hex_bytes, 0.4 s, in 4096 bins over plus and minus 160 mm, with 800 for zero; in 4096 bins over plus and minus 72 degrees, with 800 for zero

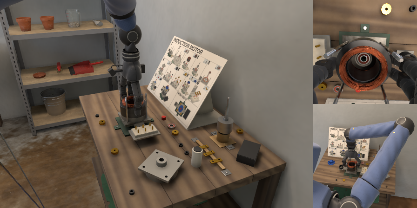R -90 447 843, -1 100 0, -39 0 92, 95, tips 0 -62 177, 15 54 178, -15 56 178. Base. Camera 542, 0 47 88, 100 0 0

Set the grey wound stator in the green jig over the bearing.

80A7FD6A48008008003B38007908008008A980080088F800800800800
